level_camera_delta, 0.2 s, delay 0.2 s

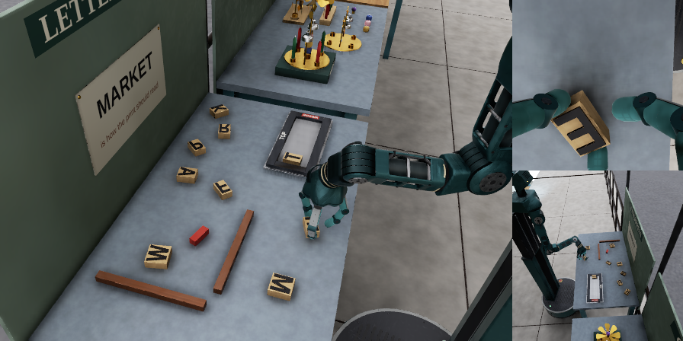R 182 784 737, 0 100 0, 58 0 -81, 46, tips 0 -34 152, 20 11 149, -32 18 152. Base. Camera 1674, 3 65 76, 100 -4 0

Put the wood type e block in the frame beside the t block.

R495462539501571500485t500510497i500500500m512493496
